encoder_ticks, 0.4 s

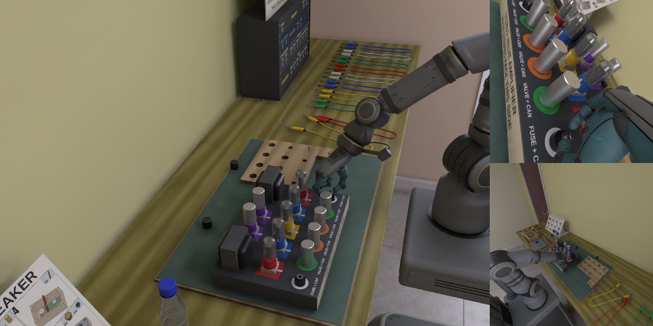R joints -36 -17 -35 145 33 24 -68, 360 71 69, 0 0 -100, 77 64 0, 8, tips 15 25 91, 15 54 92, 5 37 60. Torso joints 460. Base. Camera 194 988 781, 32 -77 -55, -94 -35 -5
1642,1850,1650,3693,2427,2325,1278,8,15,25,91,15,54,92,5,37,60,460,0,0,2048

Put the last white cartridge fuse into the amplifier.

1680,1828,1693,3678,2378,2357,1337,8,14,25,91,14,54,91,5,37,62,460,0,0,2048
